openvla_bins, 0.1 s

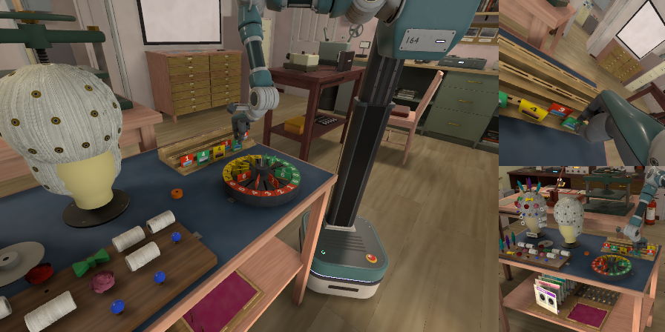R -42 -99 897, -10 82 57, -53 -52 67, 0, tips 15 39 125, 16 53 126, 7 44 74, -10 40 66, -21 39 59. Base. Camera 414, 4 -87 -50

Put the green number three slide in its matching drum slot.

128 126 127 128 128 128 0 129 131 127 129 124 126 128 128 127 128 127 127 128 128 126 128 128 128
